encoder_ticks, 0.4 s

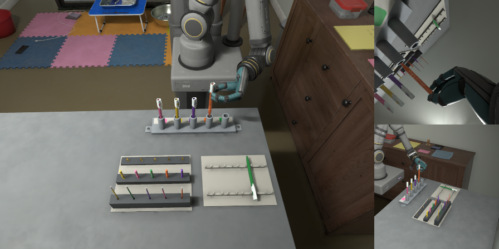R joints -73 17 -26 140 -89 82 65, 384 37 158, 23 -97 -2, 97 23 0, 7, tips 12 29 105, 19 48 105, 5 48 105. Torso joints 527. Base. Camera 839 -30 602, -62 -1 -79, 0 100 -2
1216,2239,1752,3640,1039,2977,2793,7,12,29,105,19,48,105,5,48,105,527,0,0,2048

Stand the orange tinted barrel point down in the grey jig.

1234,2357,1777,3623,1059,2944,2886,0,12,34,104,19,46,105,6,46,104,527,0,0,2048
